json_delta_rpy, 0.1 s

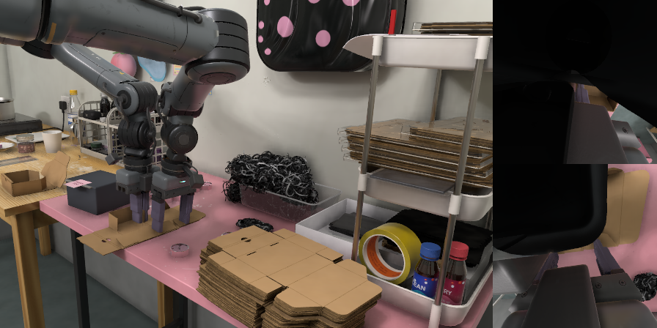R 486 -49 21, -5 9 -99, 100 1 -5, 70. L 463 41 13, -1 0 -100, -100 1 1, 6. Base. Camera -92 -762 415, 74 62 -27, 65 -76 3

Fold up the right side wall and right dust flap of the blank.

{"right": {"rotation": {"roll": -0.1, "pitch": 0.1, "yaw": -0.1}}}
